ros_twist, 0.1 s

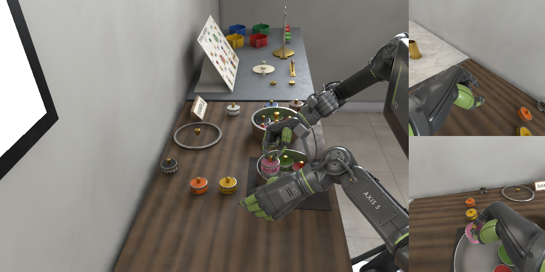R 431 -22 117, 28 63 -72, 93 -37 4, 1, tips 16 35 123, 16 58 125, 7 45 63, -10 43 56, -22 42 51. L 491 240 186, 61 -46 -64, -61 -79 -1, 13, tips 15 -27 124, 15 -66 125, 7 -44 74, -10 -40 66, -21 -39 60. Base. Camera 466 875 778, 15 -83 -54, -99 -13 -7

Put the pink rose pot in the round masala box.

right_twist: {linear: {x: 0.006, y: 0.000, z: -0.090}, angular: {x: 0.00, y: 0.00, z: 0.00}}
right_gripper: {position: 0.000}
right_thumb: {thumb_x: 0.000, thumb_y: 0.000, thumb_z: 0.000}
right_index: {index_x: 0.000, index_y: 0.000, index_z: 0.000}
right_middle: {middle_x: 0.000, middle_y: 0.000, middle_z: 0.000}
right_ring: {ring_x: 0.000, ring_y: 0.000, ring_z: 0.000}
right_little: {little_x: 0.000, little_y: 0.000, little_z: 0.000}
left_twist: {linear: {x: 0.000, y: 0.000, z: 0.000}, angular: {x: 0.00, y: 0.00, z: 0.00}}
left_gripper: {position: 0.013}
left_thumb: {thumb_x: 0.000, thumb_y: 0.000, thumb_z: 0.000}
left_index: {index_x: 0.000, index_y: 0.000, index_z: 0.000}
left_middle: {middle_x: 0.000, middle_y: 0.000, middle_z: 0.000}
left_ring: {ring_x: 0.000, ring_y: 0.000, ring_z: 0.000}
left_little: {little_x: 0.000, little_y: 0.000, little_z: 0.000}
cmd_vel: {linear: {x: 0.000, y: 0.000}, angular: {z: 0.00}}
